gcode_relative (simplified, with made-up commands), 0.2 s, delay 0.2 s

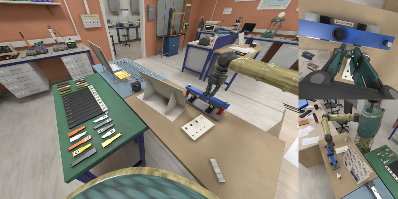R 797 -199 186, -1 1 -100, -63 -78 0, 21. Base. Camera 130 27 612, 72 24 -65, 32 -95 0

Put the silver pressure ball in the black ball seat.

G91 G1 X18.9 Y-1.6 Z-3.6 A0.0 B0.0 C0.0 S0.0
